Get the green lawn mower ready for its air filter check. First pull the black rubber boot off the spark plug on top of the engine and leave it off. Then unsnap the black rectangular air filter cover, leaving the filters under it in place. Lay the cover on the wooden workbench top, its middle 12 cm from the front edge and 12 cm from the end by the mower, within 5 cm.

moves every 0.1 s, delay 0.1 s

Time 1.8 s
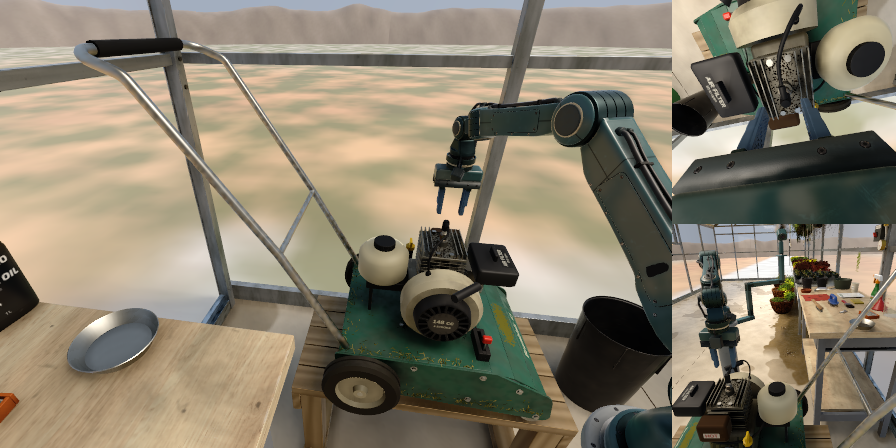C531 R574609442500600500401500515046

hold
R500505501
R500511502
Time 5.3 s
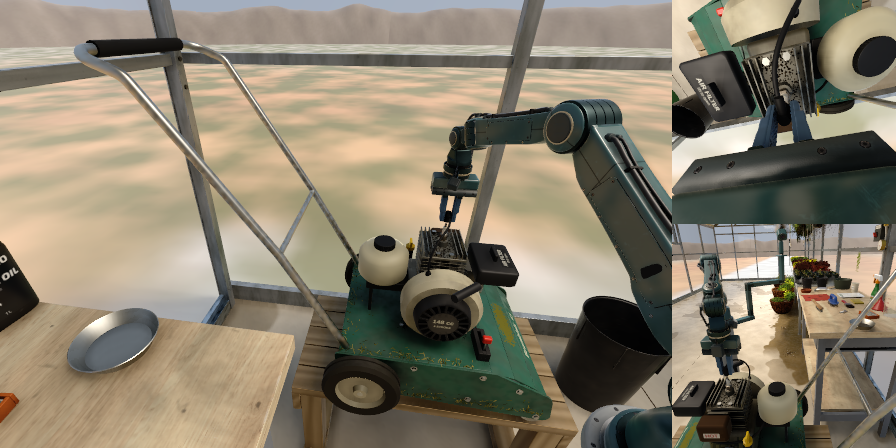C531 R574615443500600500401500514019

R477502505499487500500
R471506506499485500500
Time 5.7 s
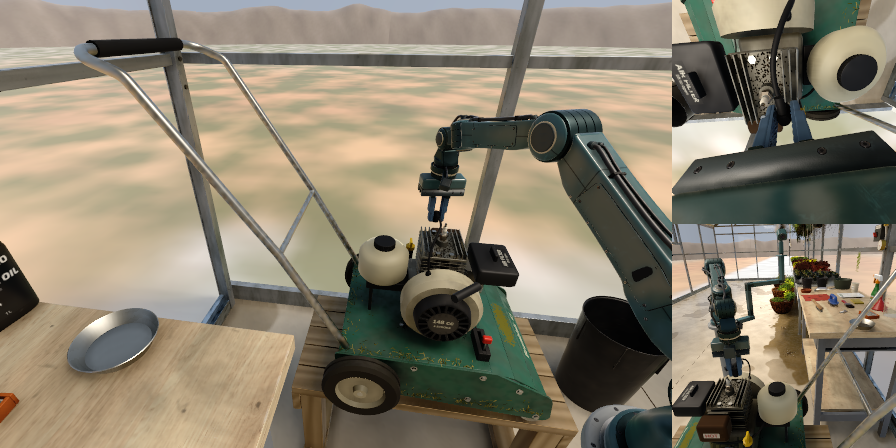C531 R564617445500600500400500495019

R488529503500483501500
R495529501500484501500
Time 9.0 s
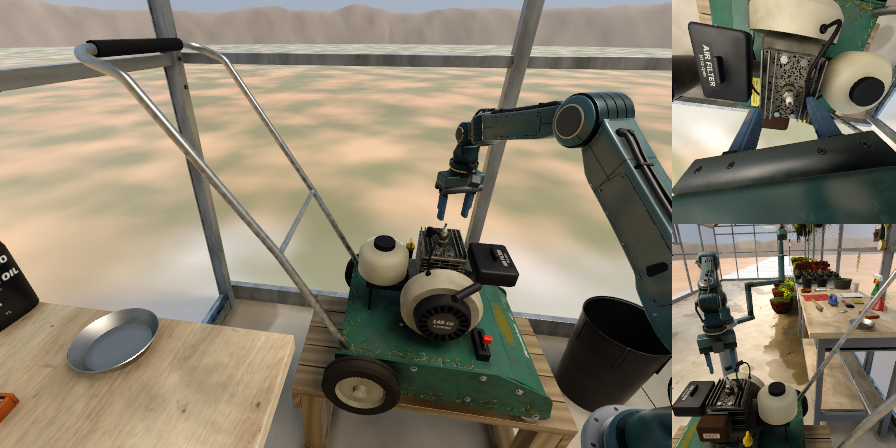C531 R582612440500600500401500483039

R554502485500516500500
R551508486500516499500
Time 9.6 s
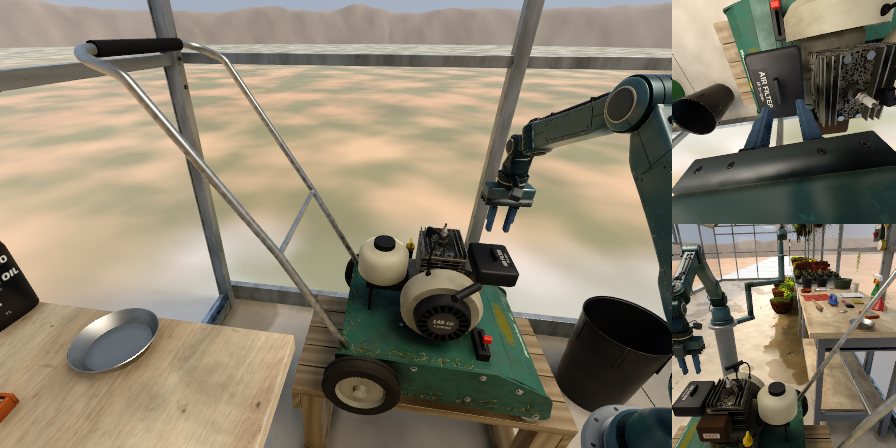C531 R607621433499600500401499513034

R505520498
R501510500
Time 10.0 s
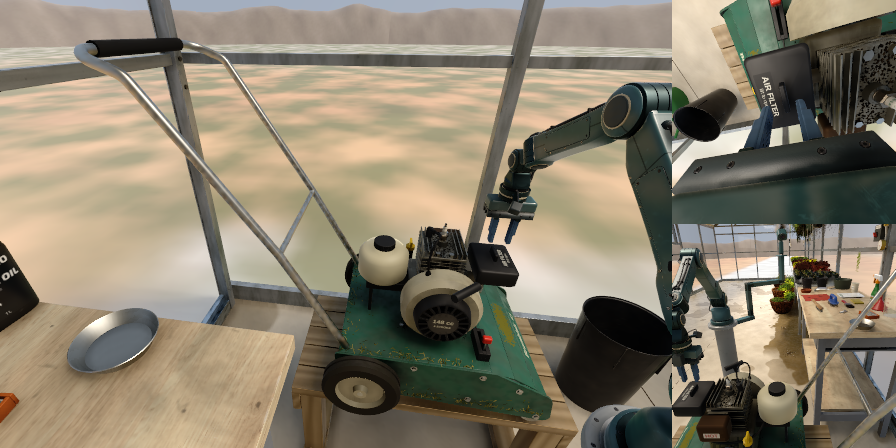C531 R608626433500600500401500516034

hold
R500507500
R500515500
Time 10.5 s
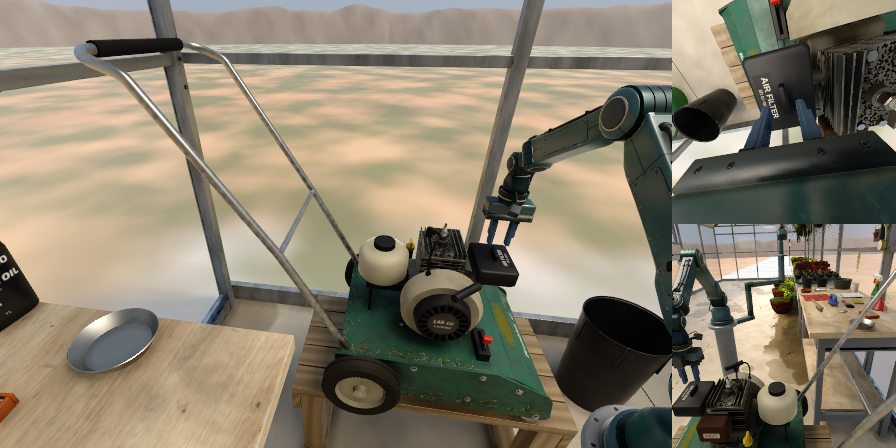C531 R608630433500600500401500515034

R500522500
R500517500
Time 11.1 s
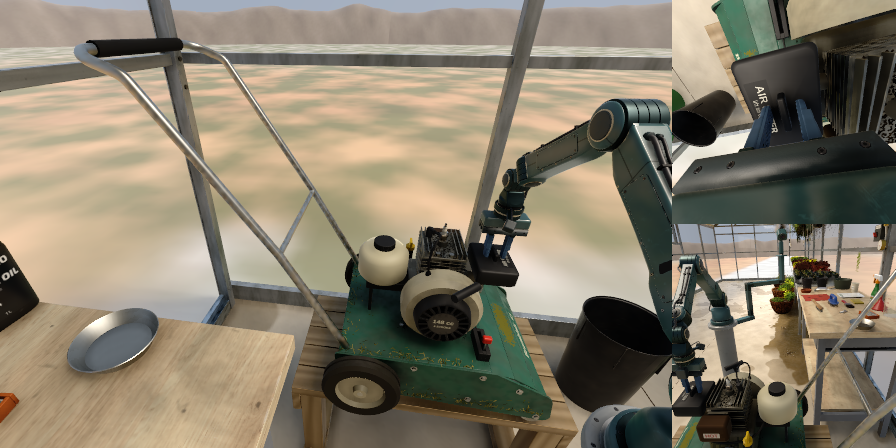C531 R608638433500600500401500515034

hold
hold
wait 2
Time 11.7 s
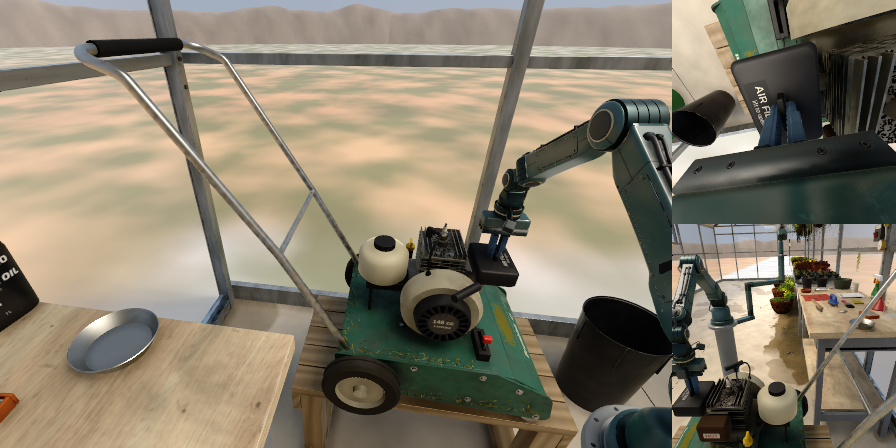C531 R608638433500600500401500515009

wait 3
R501497500
R500493500
R500488500
R500482500
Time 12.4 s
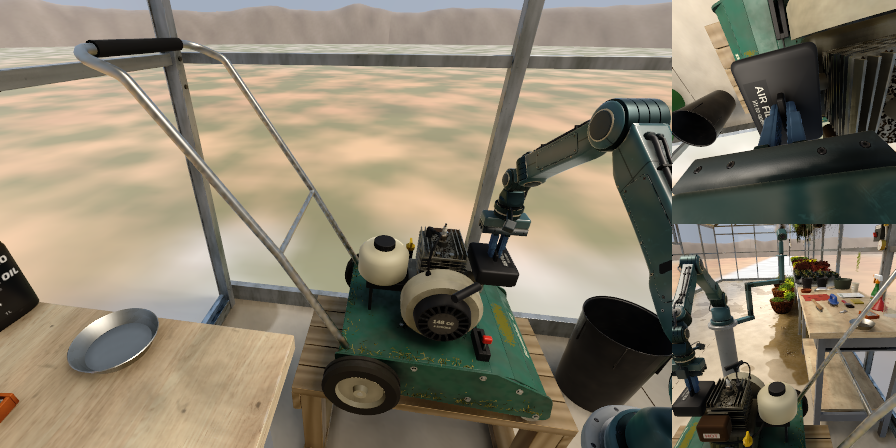C531 R608636432500600500401500515009

R500480500
R500477500
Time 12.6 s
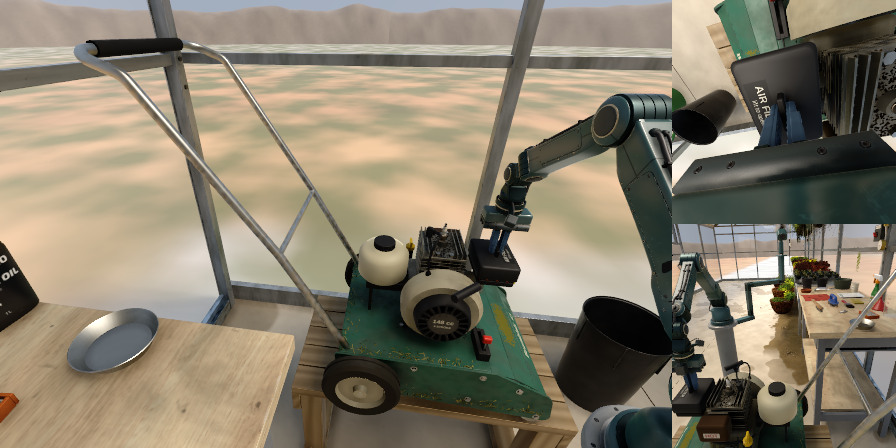C531 R608632432500600500401500515009

R500476501
R500478500
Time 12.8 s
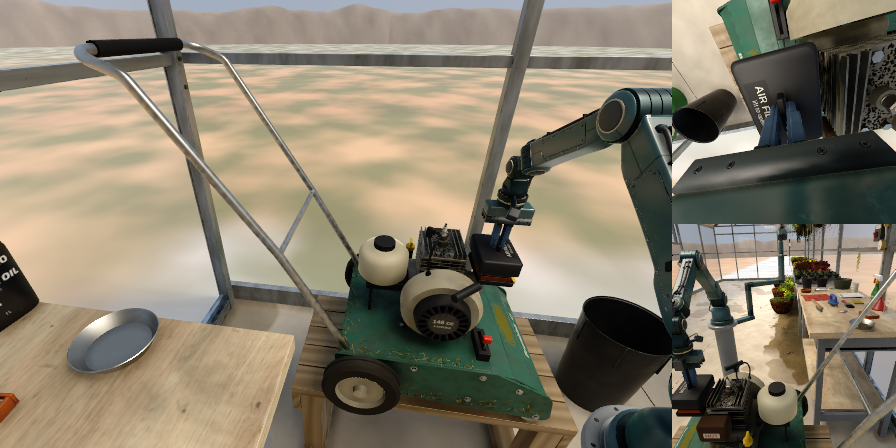C531 R608628433500600500401500515009

R500486500
hold
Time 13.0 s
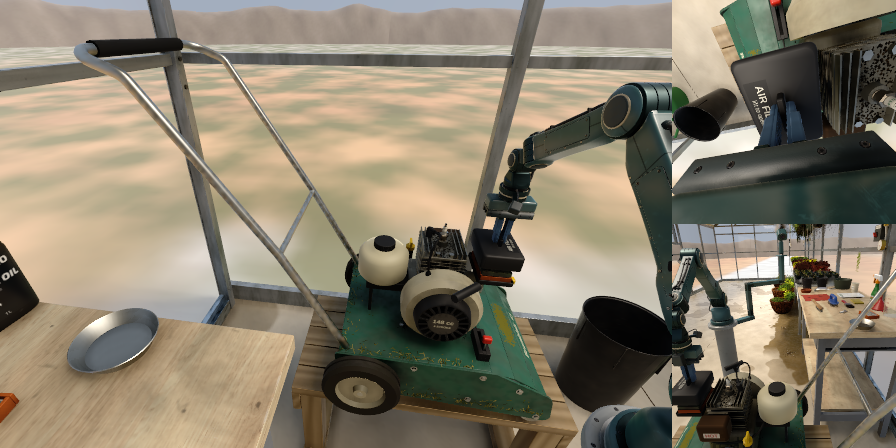C531 R608624433500600500401500515009

R500499500
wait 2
R500493500
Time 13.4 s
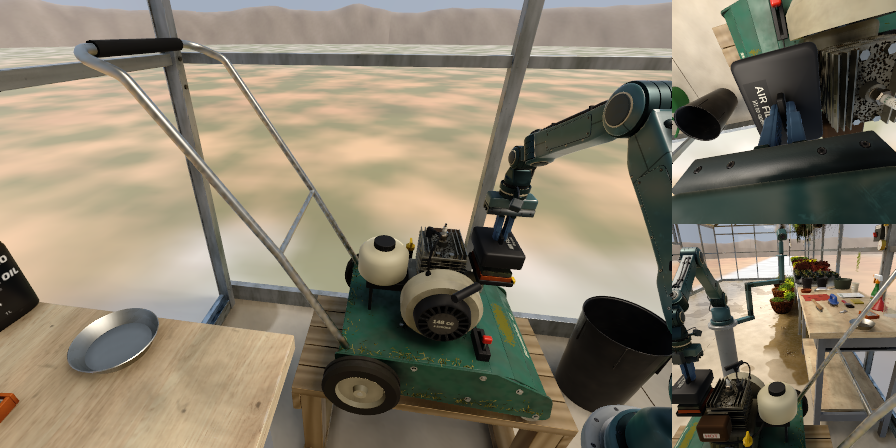C531 R608624433500600500401500515009

R500485500
R499471499
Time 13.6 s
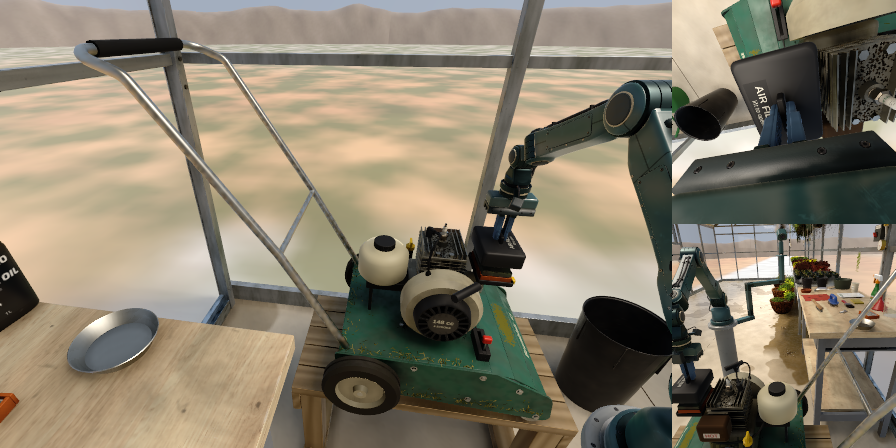C531 R608621433500600500401500515009

R496461498
R488455493
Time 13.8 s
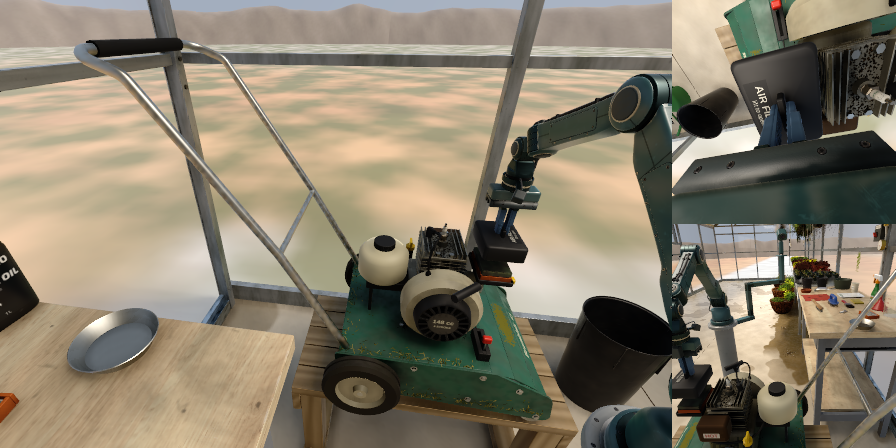C531 R607614432500600500401500515009

R479455487
R467463479
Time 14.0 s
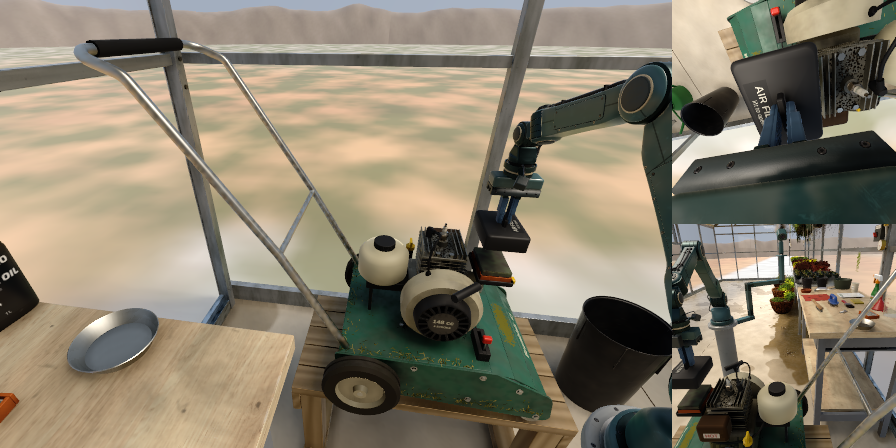C531 R604605430500600500401500515009

R459475474
R452488470
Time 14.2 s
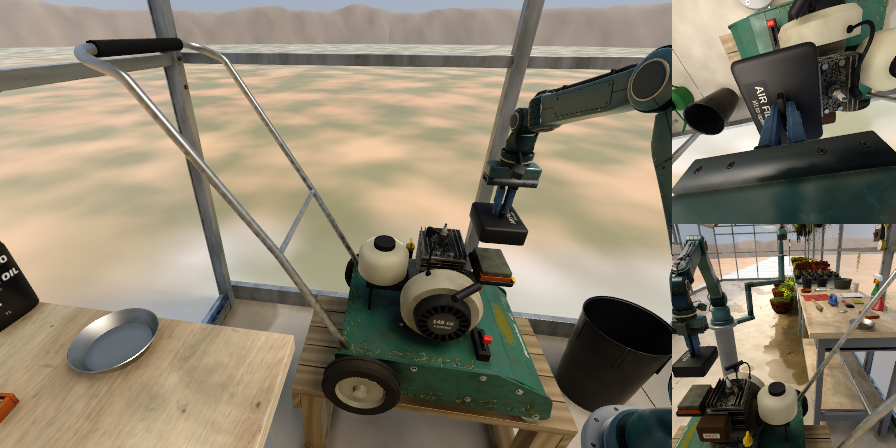C531 R596600425500600500401500515009

R450495468
R449499468
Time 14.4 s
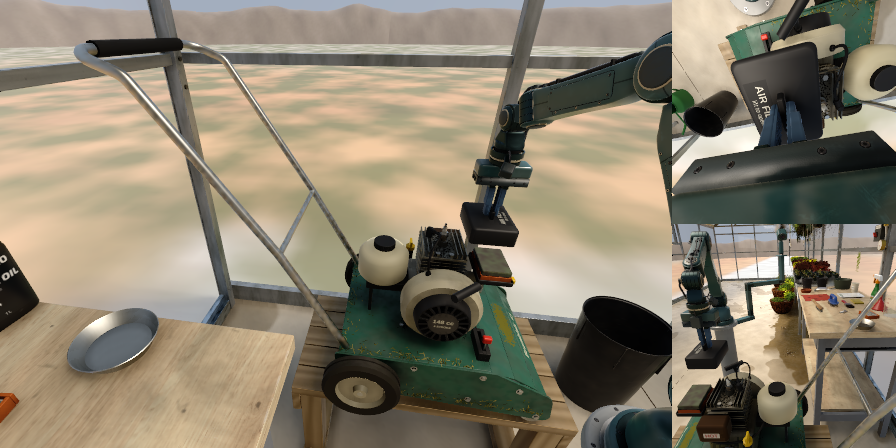C531 R586598419500600500401500515009

R449500468
R449500468
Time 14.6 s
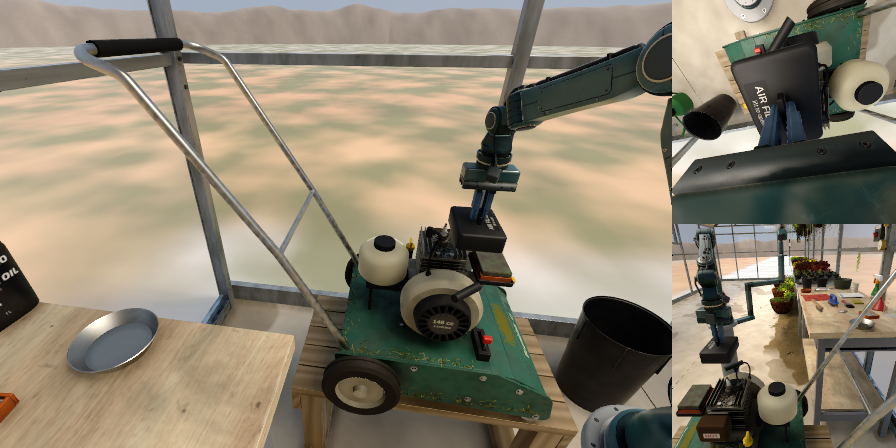C531 R576598413500600500401500515009

R450500468
R449500468
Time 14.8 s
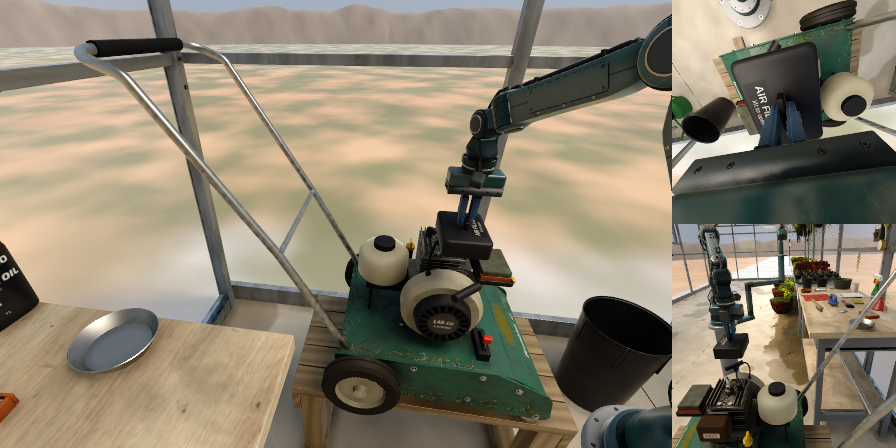C531 R566598406500600500401500515009

R450500469
R450500469
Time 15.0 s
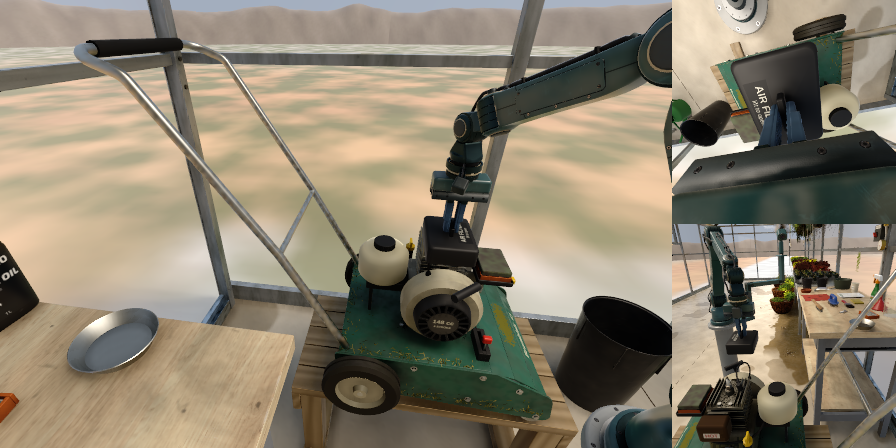C531 R556599400500600500401500515009

R449500468
R449500468
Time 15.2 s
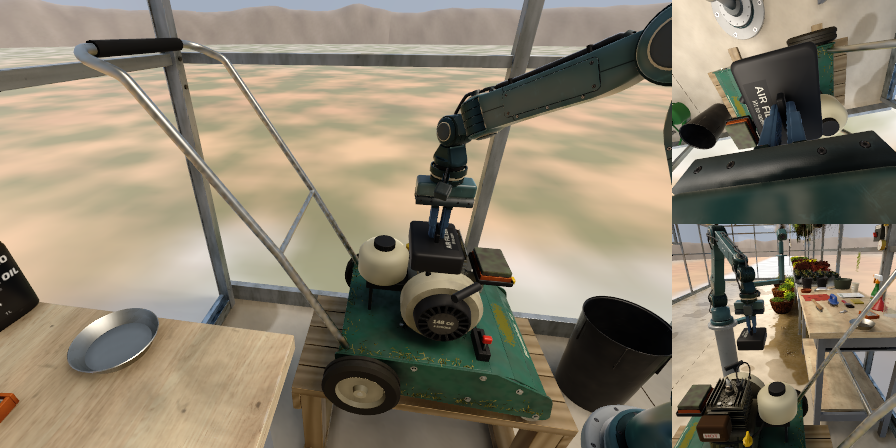C531 R546599394500600500401500515009

R450500468
R450500468
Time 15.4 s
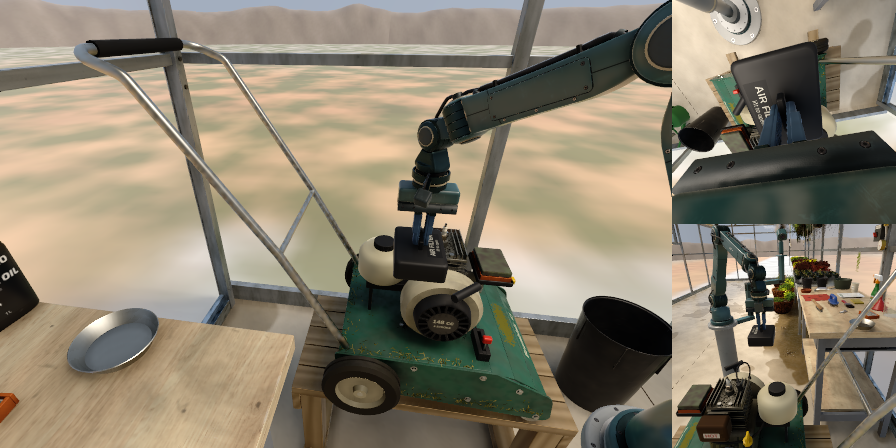C531 R537599388500600500401500515009

R449500468
R449499469
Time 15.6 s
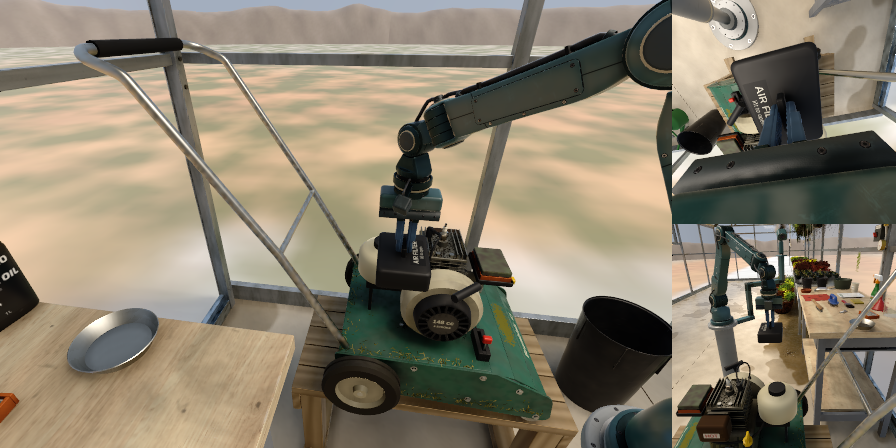C531 R527599381500600500401500515009

R449500468
R450500468
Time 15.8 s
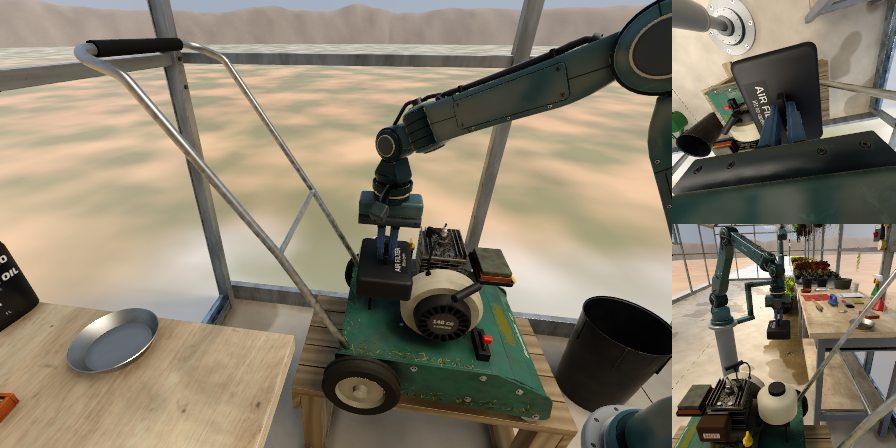C531 R517598375500600500401500515009

R450500468
R449500468
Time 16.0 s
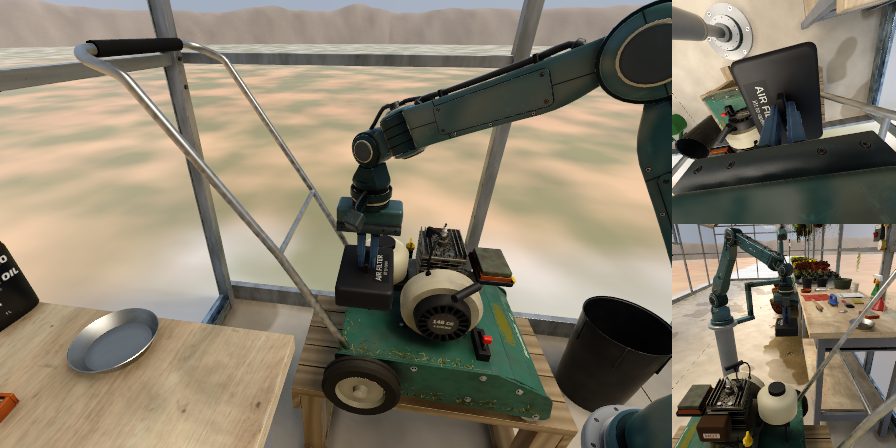C531 R507599369500600500401500515009

R449500468
R450500469
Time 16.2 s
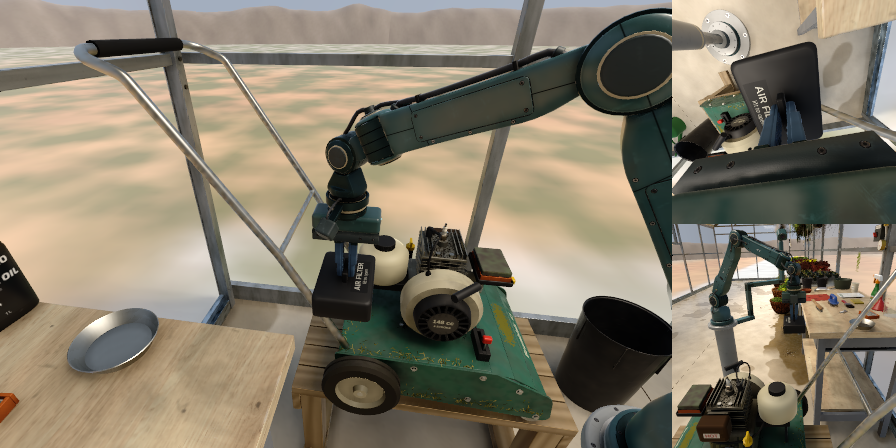C531 R497599362500600500401500515009

R450500469
R449500468
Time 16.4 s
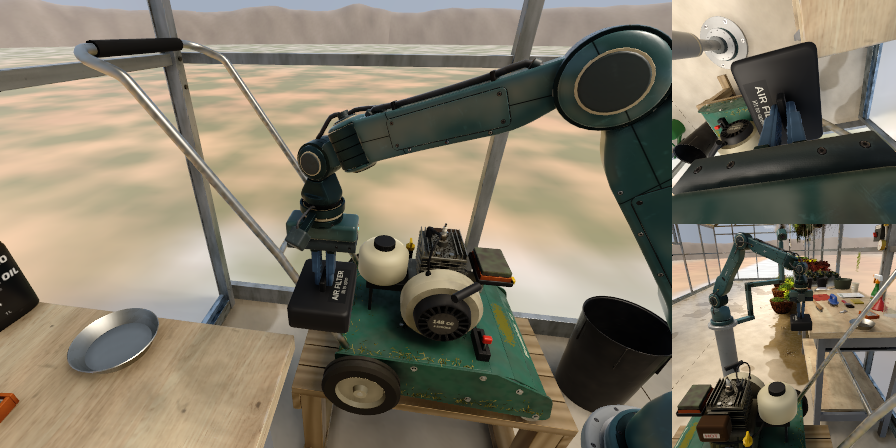C531 R487599356500600500401500515009

R449500468
R449500468
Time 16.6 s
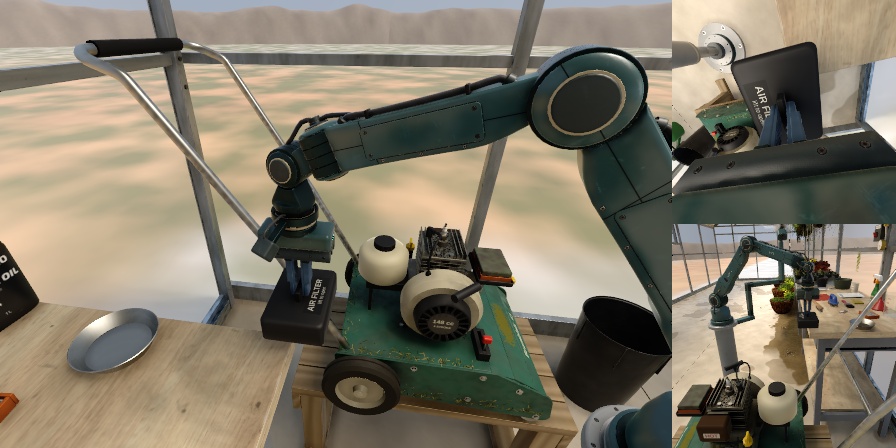C531 R477599350500600500401500515009

R450500468
R450500468
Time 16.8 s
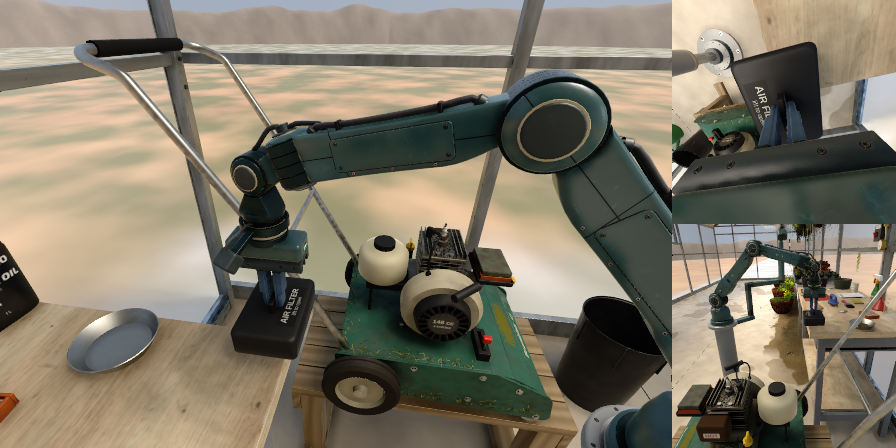C531 R467599344500600500401500515009

R451500469
R455502472
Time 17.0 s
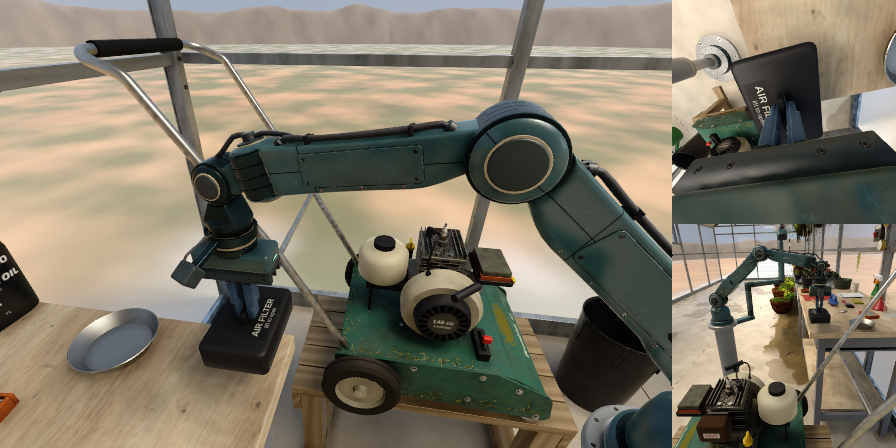C531 R457599338500600500401500515009

R461505475
R467512480
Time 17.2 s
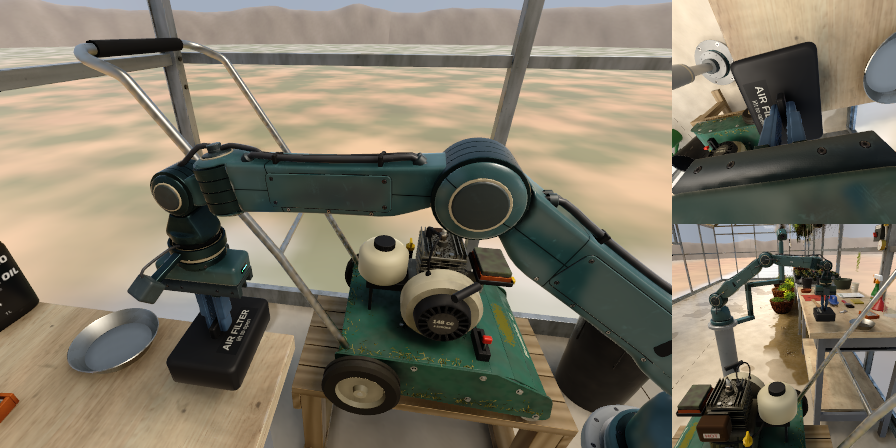C531 R449599332500600500401500516009

R475523485
R483529490
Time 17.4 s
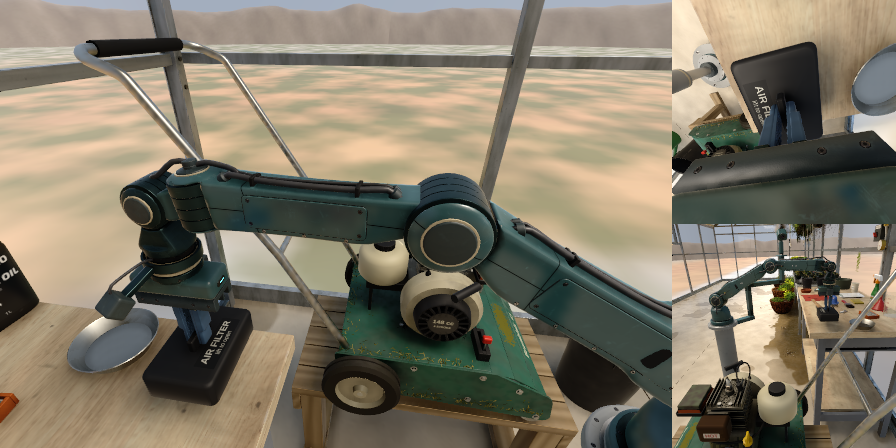C531 R444603329500600500401500515009

R491527495
R497521499
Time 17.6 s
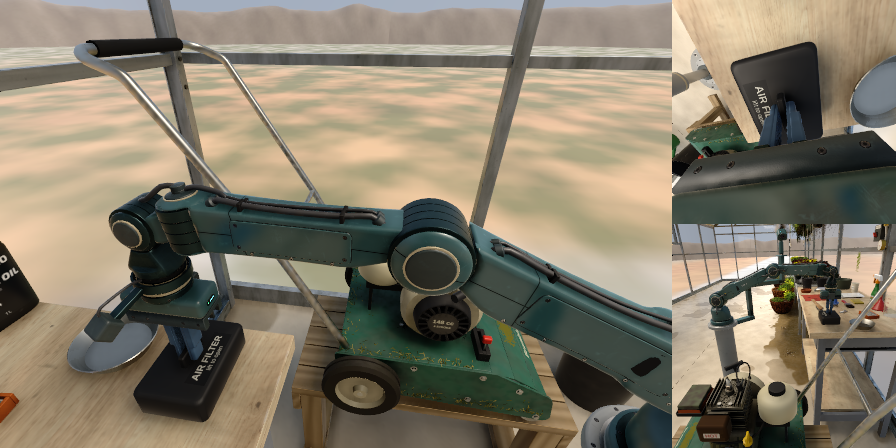C531 R442609328500600500401500515009

R500515500
R500509500
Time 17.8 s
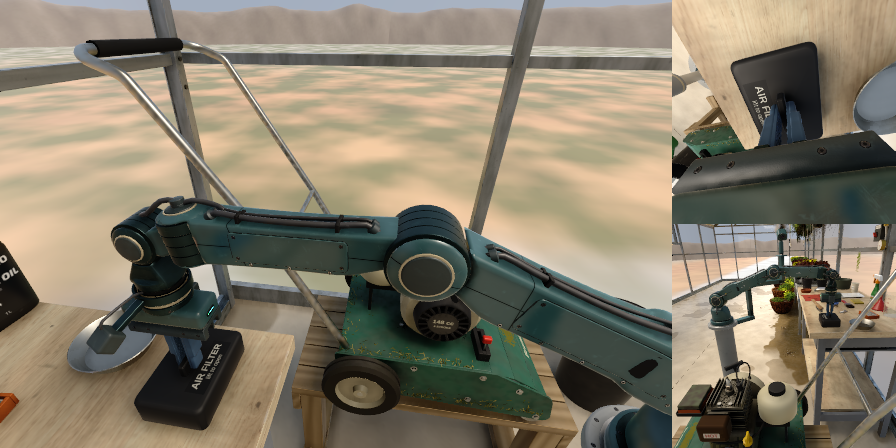C531 R442612328500600500401500515009

R500504500
hold
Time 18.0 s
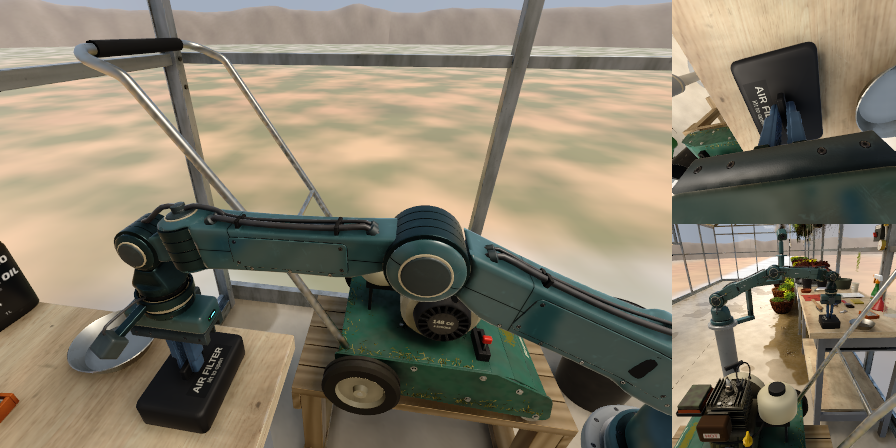C531 R442613328500600500401500515009

hold
R500501501500500500527
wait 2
R500501500
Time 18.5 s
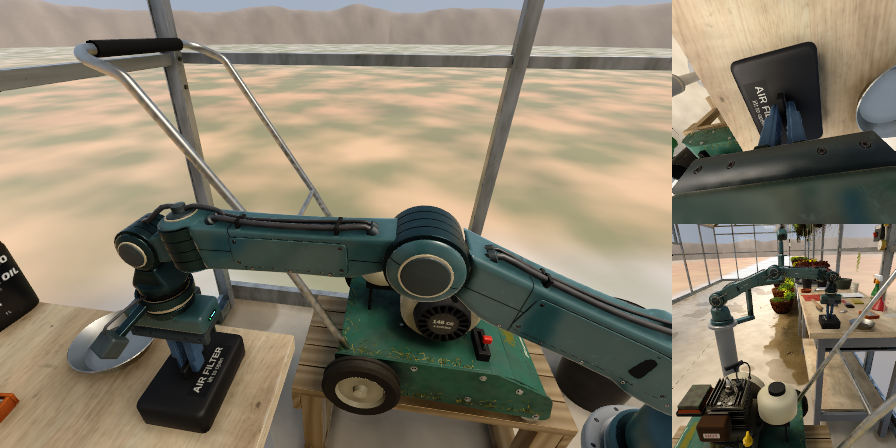C531 R442613328500600500401500515009

hold
hold
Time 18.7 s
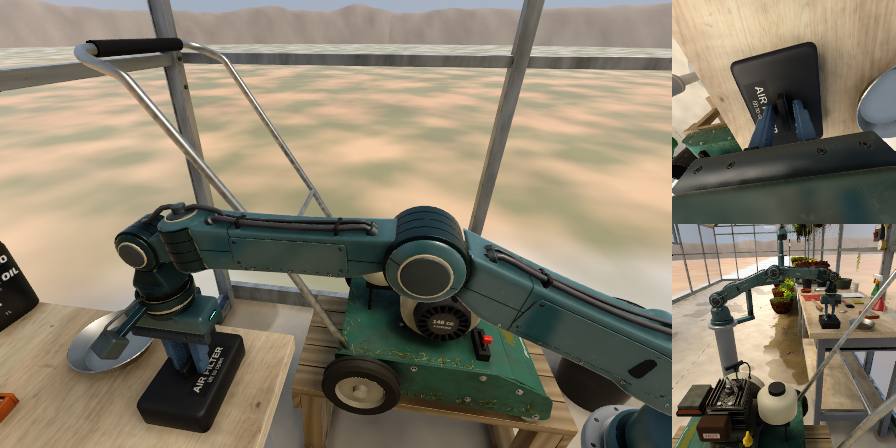C531 R442614328500600500401500515036

R500498500500500500540
R500492500500500500540
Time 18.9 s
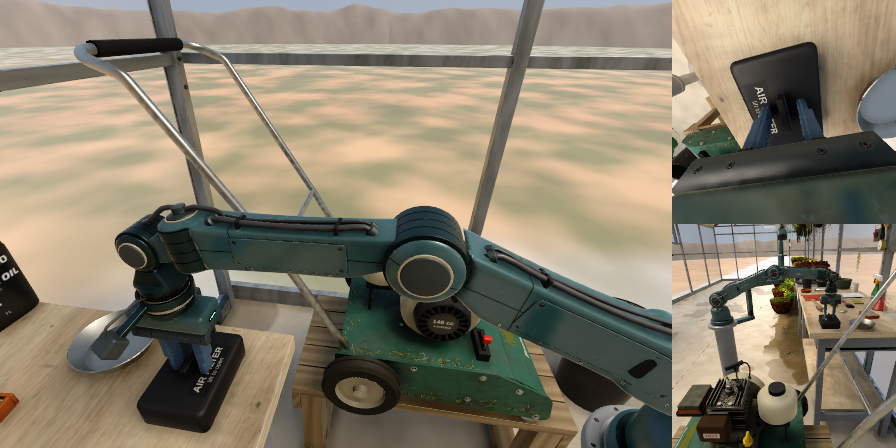C531 R442613328500600500401500515057

R500483500500500500540
R502470499500500500534
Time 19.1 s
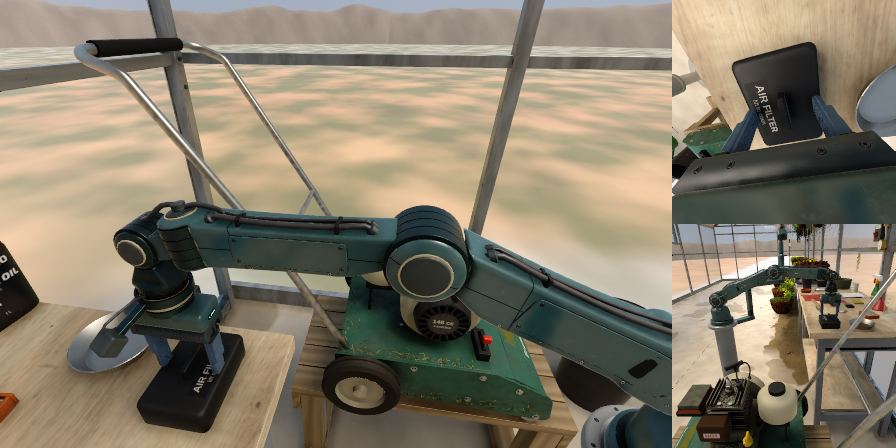C531 R442611328500600500401500515076

R506459499
R515455497
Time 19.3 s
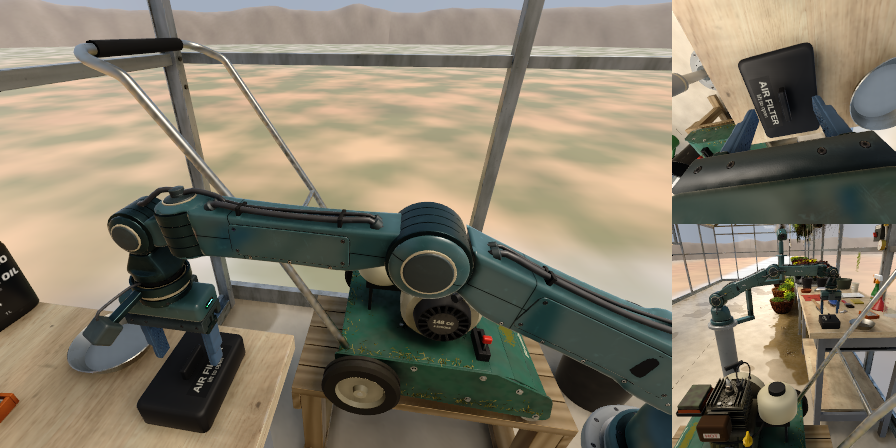C531 R443603328500600500401500515076

R523459496
R524470495
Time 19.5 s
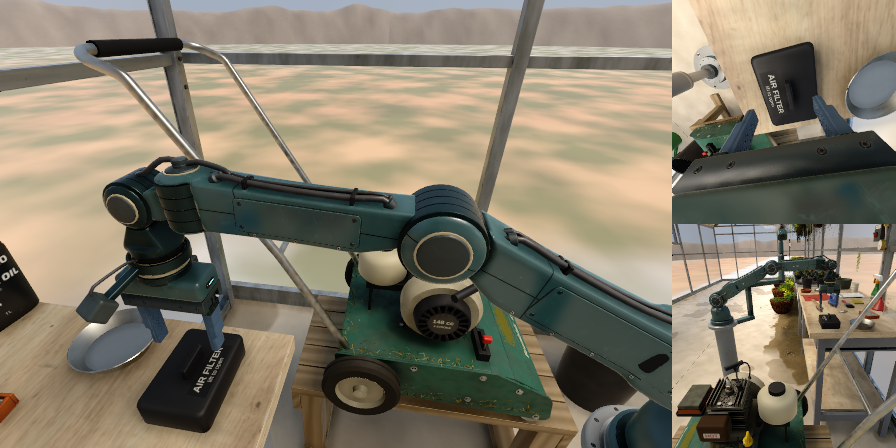C531 R447595327500600500401500515100

R518481496
R510491498
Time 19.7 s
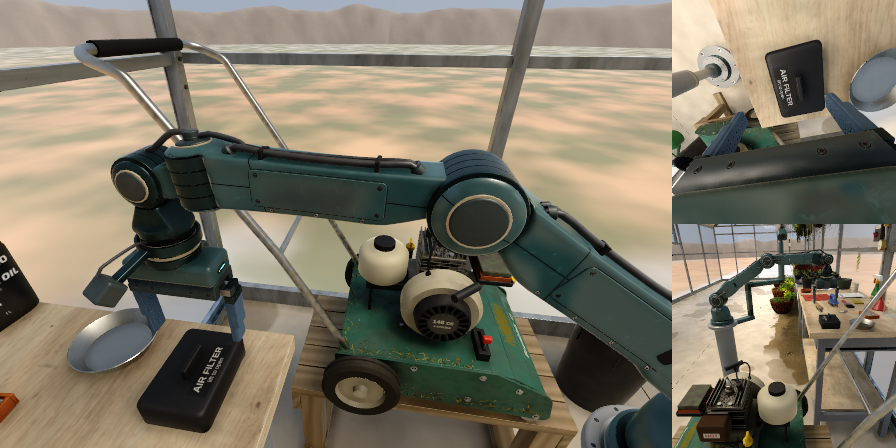C531 R451590326500600500401500515110

hold
hold
